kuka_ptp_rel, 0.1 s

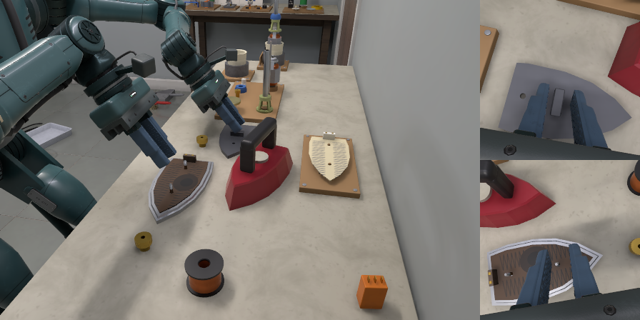R joints 79 35 -80 127 -129 96 86, 444 -93 101, 55 1 -84, 0 -100 -1, 22. L joints 76 49 -89 118 -139 75 75, 512 177 39, 61 1 -79, -1 -100 -2, 26. Torso joints 267. Base. Camera 663 -575 401, -16 84 -51, 98 19 0

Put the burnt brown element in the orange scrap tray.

R: PTP_REL {A1 -0.38, A2 -4.69, A3 -1.05, A4 -2.34, A5 -1.55, A6 1.14, A7 1.98}
L: PTP_REL {A1 1.09, A2 -0.52, A3 0.88, A4 -1.18, A5 1.73, A6 0.37, A7 -1.34}
L: GRIP(21.6)
